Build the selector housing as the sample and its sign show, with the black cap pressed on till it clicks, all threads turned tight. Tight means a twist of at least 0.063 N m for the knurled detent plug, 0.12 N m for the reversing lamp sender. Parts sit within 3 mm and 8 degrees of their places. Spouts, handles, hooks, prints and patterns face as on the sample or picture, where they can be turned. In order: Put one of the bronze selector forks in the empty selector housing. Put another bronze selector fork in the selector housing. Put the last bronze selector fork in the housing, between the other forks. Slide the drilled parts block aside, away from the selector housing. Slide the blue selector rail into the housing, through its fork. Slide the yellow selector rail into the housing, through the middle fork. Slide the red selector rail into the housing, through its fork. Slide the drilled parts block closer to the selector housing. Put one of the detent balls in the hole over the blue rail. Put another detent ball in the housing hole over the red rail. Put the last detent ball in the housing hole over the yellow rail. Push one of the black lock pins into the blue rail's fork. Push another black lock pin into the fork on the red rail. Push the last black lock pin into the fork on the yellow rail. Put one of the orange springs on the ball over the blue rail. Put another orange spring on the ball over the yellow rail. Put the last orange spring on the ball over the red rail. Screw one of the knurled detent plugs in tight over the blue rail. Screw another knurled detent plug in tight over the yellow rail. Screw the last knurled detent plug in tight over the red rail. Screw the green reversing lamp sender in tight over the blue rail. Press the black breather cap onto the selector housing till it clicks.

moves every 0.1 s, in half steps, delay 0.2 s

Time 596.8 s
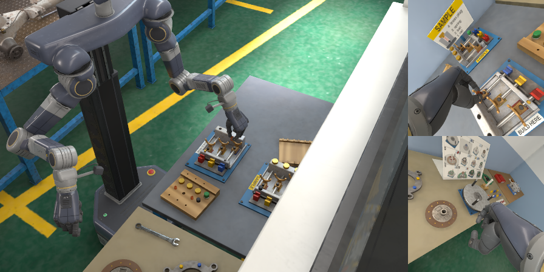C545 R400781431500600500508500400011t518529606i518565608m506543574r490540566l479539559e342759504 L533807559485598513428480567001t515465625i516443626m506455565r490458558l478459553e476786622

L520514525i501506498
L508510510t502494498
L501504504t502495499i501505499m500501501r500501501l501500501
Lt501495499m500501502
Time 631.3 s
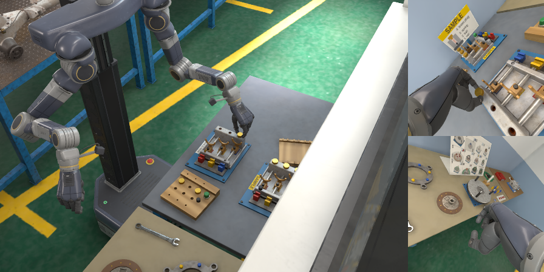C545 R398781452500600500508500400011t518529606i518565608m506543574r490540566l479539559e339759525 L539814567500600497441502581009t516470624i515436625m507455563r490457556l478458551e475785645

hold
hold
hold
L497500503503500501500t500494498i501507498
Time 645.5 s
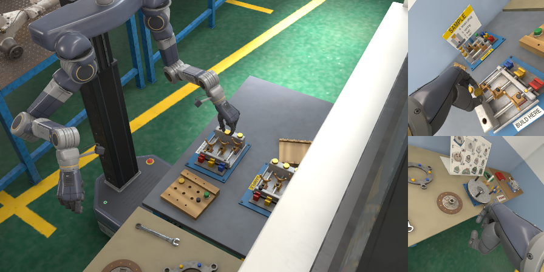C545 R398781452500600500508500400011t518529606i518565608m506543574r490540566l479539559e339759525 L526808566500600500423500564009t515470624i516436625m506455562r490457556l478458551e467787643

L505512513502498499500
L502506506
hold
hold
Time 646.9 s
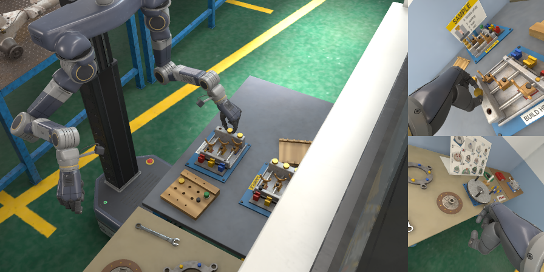C545 R398781452500600500508500400011t518529606i518565608m506543574r490540566l479539559e339759525 L528814572503600500423502564009t515469624i516436625m506455562r490457556l478458551e456788643

L500498500502574499500
L499498503502574499500e570488521
L499498503500570500500
L498498501500544500500t502486497
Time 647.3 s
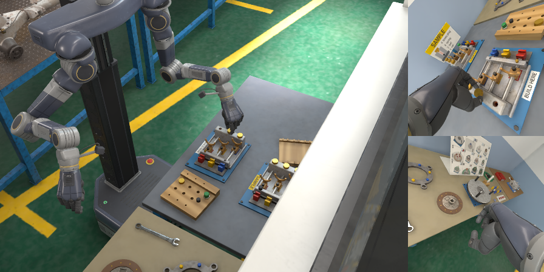C545 R398781452500600500508500400011t518529606i518565608m506543574r490540566l479539559e339759524 L528814572503600500466501594010t515471624i516437625m506455562r490457556l478458551e463788645

hold
L498498501
hold
Lt501489497i501508498
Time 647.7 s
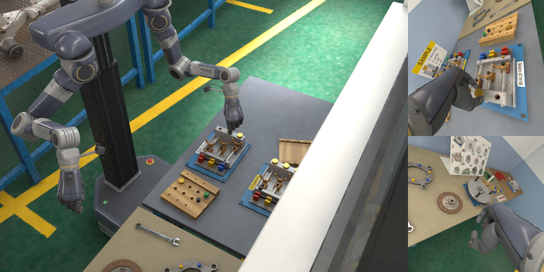C545 R398781452500600500508500400011t518529606i518565608m506543574r490540566l479539559e339759524 L528814572503600500492501600010t516471624i516437625m506455562r490457556l478458551e473786648

L501500504500500504500t500496499i500503499
L502500506500500506500t500501500i500499500
L501500508t500503500i500498500
L498500511t500504500i500498500
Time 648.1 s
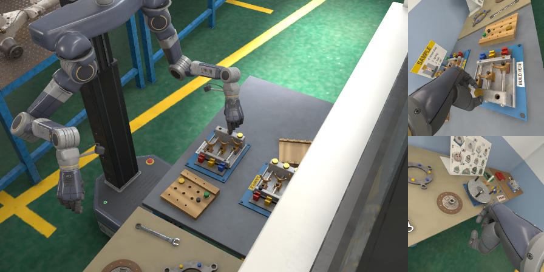C545 R398781452500600500508500400011t518529606i518565608m506543574r490540566l479539559e339759524 L528814573501600500492500600011t516471624i516435625m506455562r490457556l478458551e474785648

L487500516500494500500t500505500i500497500
L474500521500488500500t500507500i500494500m500501505r500502504l501502503
L474500527500484500500i500496500m500501506l500501503
L482500532500484500500i500498499m500500507r500502507l500501504
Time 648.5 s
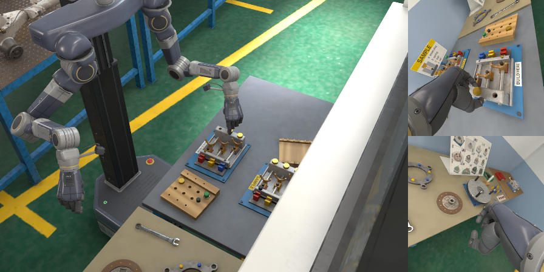C545 R398781452500600500508500400011t518529606i518565608m506543574r490540566l479539559e339759524 L526814575500600500489500599019t515476624i515428626m506455563r490457556l478458551e472786648

L499500532500486500500i500500499m500500506r500500504l500501502
L513500529502486499500m500500505r500500502l501502504
L526500522502484499500i499502500r500500502
L537500512500482500500m500500502l501501503
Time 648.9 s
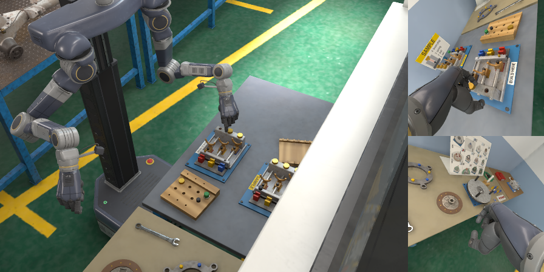C545 R397781452500600500508500400011t518529606i518565608m506543574r490540566l479539559e339759524 L523814580500600499478501598025t515480624i517424625m506456571r490459562l478460555e460788646

L540500498499482498500r500500502
L525502480500484500500i497492501r500500502l500500501
L508502469500484500500i497490501
L493500464500484500500i498492501r500501501
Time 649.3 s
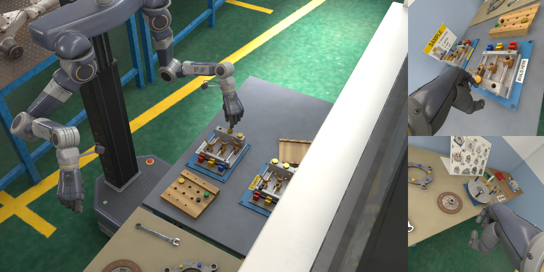C545 R398781452500600500508500400011t518529606i518565608m506543574r490540566l479539559e339759524 L529814582500600500467500594021t515480624i516432624m506456574r490459565l479461559e462788646

L481498471499486498500
L472498483499486498500i501501500
L468500495500484500500i501504500
L469500508500484500500i501504500
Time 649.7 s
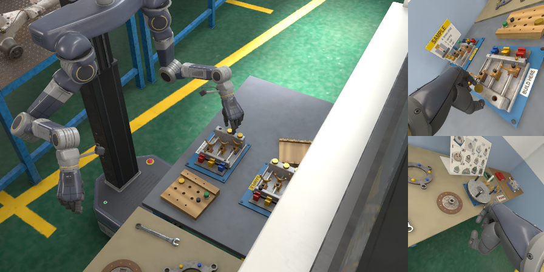C545 R398781452500600500508500400011t518529606i518565608m506543574r490540566l479539559e339759524 L527814575500600500456500590026t515480624i514422625m506456574r490460566l479461559e462788645

L475500518500486500500i501504500
L485500527500486500500i501505500
L501500532500486500500i500506500
L513500529500484500500
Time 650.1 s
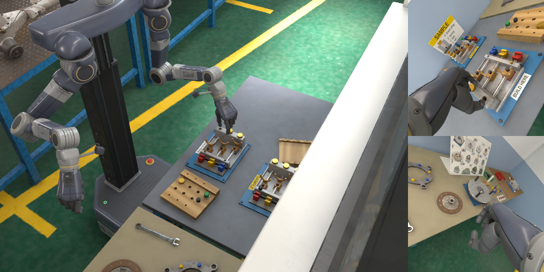C545 R397781452500600500508500400011t518529606i518565608m506543574r490540566l479539559e339759524 L520814577500600500445500584025t515480624i516425626m506456574r490460566l479461559e449789642

L527500522502484499500i498502499
L531500510500484500500i498497500
L529502493500484500500i498494500
L520502480500486500500i499492501
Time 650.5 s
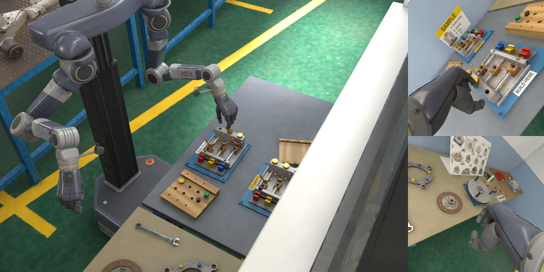C545 R397781452500600500508500400011t518529606i518565608m506543574r490540566l479539559e339759524 L523814581500600500437500578020t515480624i516434624m506456574r490460566l479461559e447789641

L508500469500486500500i499492501
L495500465499486498500i500493501
L480500469499486498500
L471500481500486500500
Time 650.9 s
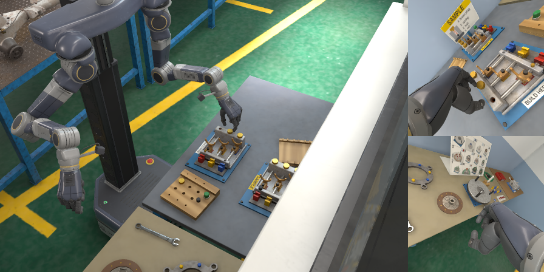C545 R398781452500600500508500400011t518529606i518565608m506543574r490540566l479539559e339759524 L527814577500600500428500570024t515480624i514425625m506456574r490460566l479461559e454789643

L469500492500486500500i500502500
L471500507500486500500i501503500
L477500517500486500500i501505500
L485500527500486500500i500506499
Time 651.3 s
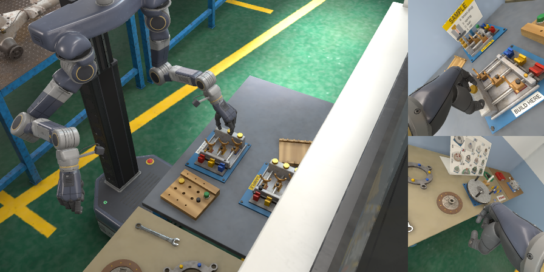C545 R398781452500600500508500400011t518529606i518565608m506543574r490540566l479539559e339759524 L522815573500600500421500562026t515480624i514422626m506456574r490460566l479461559e451789643

L501500532500484500500i499505499
L513500534500484500500
L511500530500490500500
L507500525500494500500e481496490
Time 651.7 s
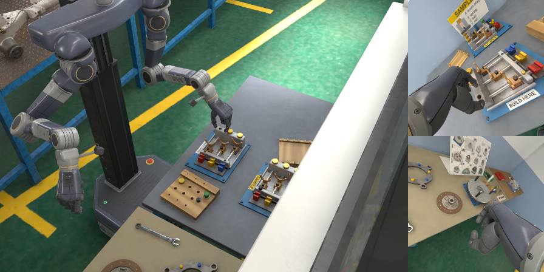C545 R397781452500600500508500400011t518529606i518565608m506543574r490540566l479539559e339759524 L519814578500600500414500552022t515480624i516431625m506456574r490460566l479461559e441788641

L518500514500492500500i499498500
L533498503500488500500i500498500
L538500488500486500500
L532500473500486500500t500496500i500503500
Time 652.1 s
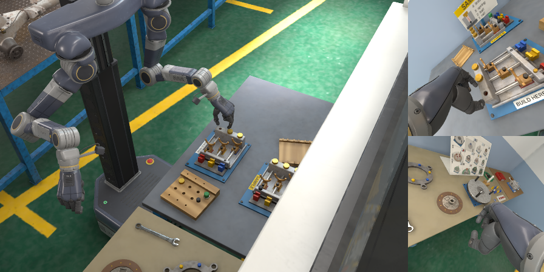C545 R398781452500600500508500400011t518529606i518565608m506543574r490540566l479539559e339759524 L524815581500600500411500546023t515480624i515428625m506456574r490460566l479461559e444788641

L520498463500488500500t500495500
L507496461t500495500i500504500
L499498475500524500500t500496500i500504500
L497500493500550500500t500496500i500504500
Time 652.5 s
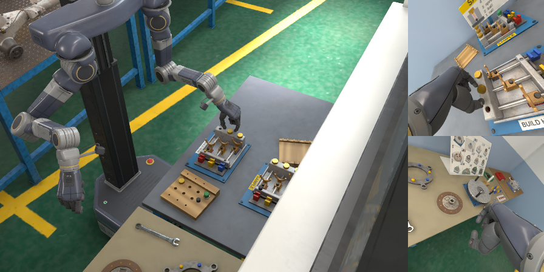C545 R398781452500600500508500400011t518529606i518565608m506543574r490540566l479539559e339759524 L528814573500600500408500538018t516476624i515430625m506456574r490460566l479461559e460788644

L499498503497540499500t500496500i500504500
Lt499496500i500504500
L501498504t499501500i500504500
L501498504500500500500i500504500
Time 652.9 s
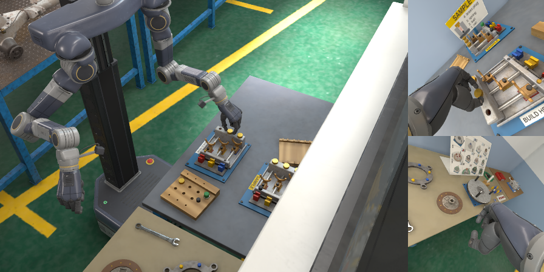C545 R398781452500600500508500400011t518529606i518565608m506543574r490540566l479539559e339759525 L528814572500600500420500560012t516472625i515435625m506456574r490460566l479461559e459788644

Lt500493498i501504499
L499500503500504500500t501482495i502514495m500500498r500499498l500499498
L499500503500526500500t502473491i504523491m500500497r500500497l501500497
L499500503500550500500t502471489i504525489m500500497r500500497l501499497e522496513
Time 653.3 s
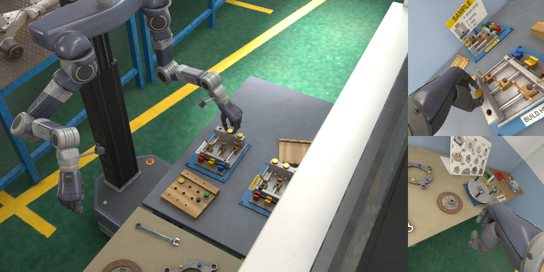C545 R398781452500600500508500400011t518529606i518565608m506543574r490540566l479539559e339759524 L528814572500600500421500561011t515472624i516437625m506456574r490460566l479461559e459788645

L501500502500560500500t503472490i504525489m500500497r500500497l501499497
L501500502500558500500i501525489m500500497r500500497
L501498502500546500500t508472490m500500497r500500497l500500498
L501498504500530500500m500500497r500500497l500500498
